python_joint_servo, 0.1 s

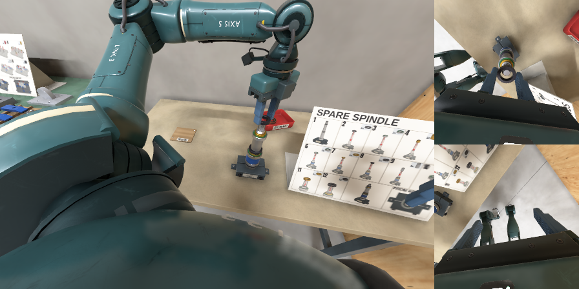R joints 110 44 -89 113 -71 98 -109, 387 -155 275, 0 0 -100, 0 -100 0, 110. L joints 121 49 -106 109 -69 91 133, 421 212 262, 0 0 -100, 97 -24 0, 38. Torso joints 337. Base. Head 46 46. Camera 85 58 506, 48 50 -72, 72 -69 0
right.servo_j([1.920, 0.764, -1.545, 1.977, -1.232, 1.710, -1.900])
right.gripper.move(0.110)
left.servo_j([2.110, 0.860, -1.858, 1.895, -1.209, 1.586, 2.314])
left.gripper.move(0.038)
torso.move(0.337)
base.move(0.000, 0.000, 0.000)
head.move(0.804, 0.803)

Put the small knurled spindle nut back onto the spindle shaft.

left.servo_j([2.084, 0.867, -1.891, 1.921, -1.244, 1.537, 2.488])
left.gripper.move(0.028)
